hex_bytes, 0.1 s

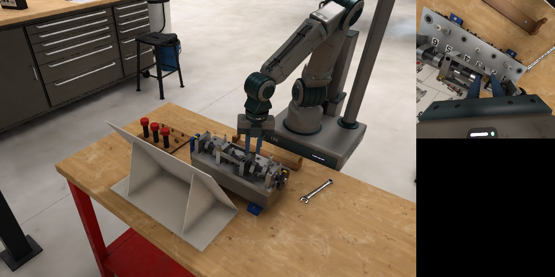R 146 612 799, 0 100 0, 100 0 -7, 23. Base. Camera 783, 0 58 81, 100 0 0

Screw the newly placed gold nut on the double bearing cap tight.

8058028048007FF535CA4800800800
